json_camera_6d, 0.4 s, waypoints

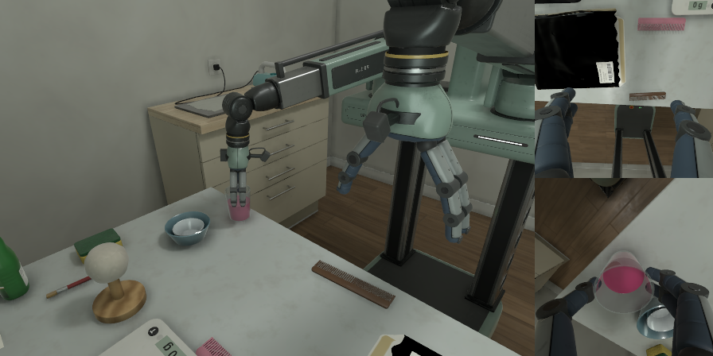R -79 45 908, -3 90 44, 6 44 -90, 61, tips 0 -40 145, 12 37 147, -12 38 147. L 159 30 409, 5 90 44, -68 -29 67, 126, tips 0 75 145, 12 -74 147, -12 -74 147. Camera 509, -5 -90 -44
{"right": {"position": [-0.079, 0.045, 0.908], "rotation": [0.998, -0.003, 0.064, 0.059, 0.436, -0.898], "gripper": 0.061, "thumb": [0.000, -0.040, 0.145], "index": [0.012, 0.037, 0.147], "middle": [-0.012, 0.038, 0.147]}, "left": {"position": [0.159, 0.030, 0.409], "rotation": [-0.728, 0.336, -0.598, -0.684, -0.291, 0.669], "gripper": 0.126, "thumb": [0.000, 0.075, 0.145], "index": [0.012, -0.074, 0.147], "middle": [-0.012, -0.074, 0.147]}}

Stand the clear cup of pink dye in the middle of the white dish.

{"right": {"position": [-0.085, 0.028, 0.894], "rotation": [0.998, -0.003, 0.064, 0.059, 0.436, -0.898], "gripper": 0.046, "thumb": [0.000, -0.026, 0.143], "index": [0.012, 0.026, 0.146], "middle": [-0.012, 0.027, 0.145]}, "left": {"position": [0.159, 0.030, 0.409], "rotation": [-0.728, 0.336, -0.598, -0.684, -0.291, 0.669], "gripper": 0.126, "thumb": [0.000, 0.075, 0.145], "index": [0.012, -0.074, 0.147], "middle": [-0.012, -0.074, 0.147]}}
